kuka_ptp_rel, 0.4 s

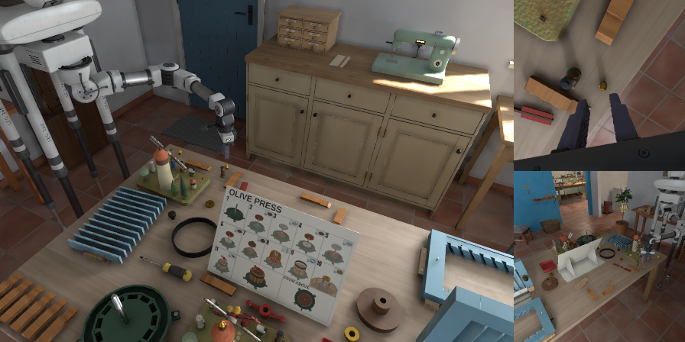R joints -64 86 93 86 91 86 113, 774 197 91, 0 -4 -100, -71 70 -3, 27. Torso joints 682. Base. Camera 1405 -787 972, -33 69 -64, 89 45 2

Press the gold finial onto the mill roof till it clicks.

PTP_REL {A1 0.63, A2 -0.71, A3 1.15, A4 -0.89, A5 1.18, A6 -0.84, A7 -0.14}
